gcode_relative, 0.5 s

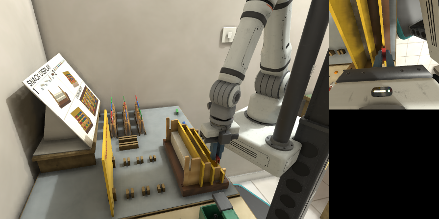R 27 369 95, 0 0 -100, -42 -91 0, 10. Base. Camera -288 836 537, 70 -55 -45, -62 -79 0

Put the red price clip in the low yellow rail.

G91 G1 X0.4 Y0.3 Z-17.6 A0.0 B0.0 C0.0 S0.3
